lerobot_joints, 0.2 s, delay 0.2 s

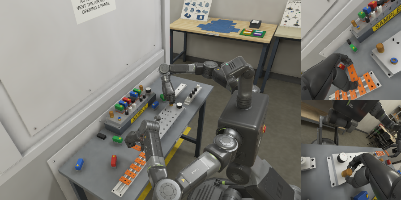R joints 98 33 -87 68 126 -99 -96, 506 -161 70, 1 0 -100, -72 70 0, 18, tips 15 29 124, 24 64 125, 6 61 124, -10 41 65, -21 39 58. L joints 98 75 -80 125 68 -76 52, 461 304 95, 0 0 -100, -100 -1 0, 54, tips 15 -13 125, 24 -81 125, 6 -81 126, -10 -42 56, -22 -41 51. Torso joints 213. Base. Camera -56 893 970, 46 -66 -60, -84 -53 -6
{"right_j1.pos": 98.4, "right_j2.pos": 32.7, "right_j3.pos": -87.0, "right_j4.pos": 67.9, "right_j5.pos": 126.5, "right_j6.pos": -99.2, "right_j7.pos": -96.3, "right_grip.pos": 19, "right_thumb_x.pos": 15.3, "right_thumb_y.pos": 29.4, "right_thumb_z.pos": 123.7, "right_index_x.pos": 23.9, "right_index_y.pos": 63.7, "right_index_z.pos": 125.2, "right_middle_x.pos": 6.1, "right_middle_y.pos": 60.6, "right_middle_z.pos": 124.2, "right_ring_x.pos": -9.9, "right_ring_y.pos": 40.5, "right_ring_z.pos": 64.7, "right_little_x.pos": -21.3, "right_little_y.pos": 39.3, "right_little_z.pos": 58.3, "left_j1.pos": 98.0, "left_j2.pos": 74.7, "left_j3.pos": -80.0, "left_j4.pos": 124.7, "left_j5.pos": 67.6, "left_j6.pos": -75.7, "left_j7.pos": 52.3, "left_grip.pos": 56, "left_thumb_x.pos": 14.7, "left_thumb_y.pos": -12.5, "left_thumb_z.pos": 124.5, "left_index_x.pos": 24.2, "left_index_y.pos": -81.3, "left_index_z.pos": 125.4, "left_middle_x.pos": 6.1, "left_middle_y.pos": -81.0, "left_middle_z.pos": 125.8, "left_ring_x.pos": -10.0, "left_ring_y.pos": -41.9, "left_ring_z.pos": 56.2, "left_little_x.pos": -21.6, "left_little_y.pos": -41.1, "left_little_z.pos": 50.9, "t1.pos": 212.8, "forward.pos": 0.0, "left.pos": 0.0, "turn_left.pos": 0.0}

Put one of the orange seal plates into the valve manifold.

{"right_j1.pos": 98.5, "right_j2.pos": 32.7, "right_j3.pos": -87.1, "right_j4.pos": 68.2, "right_j5.pos": 126.5, "right_j6.pos": -99.2, "right_j7.pos": -95.9, "right_grip.pos": 1, "right_thumb_x.pos": 18.1, "right_thumb_y.pos": 56.1, "right_thumb_z.pos": 113.9, "right_index_x.pos": 21.8, "right_index_y.pos": 48.2, "right_index_z.pos": 120.7, "right_middle_x.pos": 5.4, "right_middle_y.pos": 48.9, "right_middle_z.pos": 119.6, "right_ring_x.pos": -10.0, "right_ring_y.pos": 40.4, "right_ring_z.pos": 60.3, "right_little_x.pos": -20.4, "right_little_y.pos": 39.2, "right_little_z.pos": 54.4, "left_j1.pos": 99.5, "left_j2.pos": 56.2, "left_j3.pos": -79.8, "left_j4.pos": 124.1, "left_j5.pos": 63.8, "left_j6.pos": -85.5, "left_j7.pos": 67.5, "left_grip.pos": 40, "left_thumb_x.pos": 14.8, "left_thumb_y.pos": -24.5, "left_thumb_z.pos": 123.5, "left_index_x.pos": 23.9, "left_index_y.pos": -76.8, "left_index_z.pos": 125.2, "left_middle_x.pos": 6.0, "left_middle_y.pos": -74.7, "left_middle_z.pos": 124.7, "left_ring_x.pos": -10.1, "left_ring_y.pos": -42.1, "left_ring_z.pos": 56.0, "left_little_x.pos": -21.1, "left_little_y.pos": -40.8, "left_little_z.pos": 51.2, "t1.pos": 212.7, "forward.pos": 0.1, "left.pos": -0.1, "turn_left.pos": 0.0}
